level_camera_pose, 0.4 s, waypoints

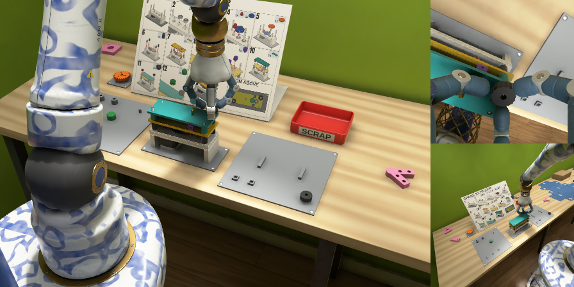R -16 578 860, 0 100 1, 87 1 -49, 29, tips 0 -23 132, 19 10 132, -20 10 132. Base. Camera 694, -1 62 79, 100 1 0
R496644465500600501587501451029t500500500i500500500m500500500 B500500500

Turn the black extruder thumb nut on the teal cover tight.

R496644465500600501594500535030i502502500m499501500
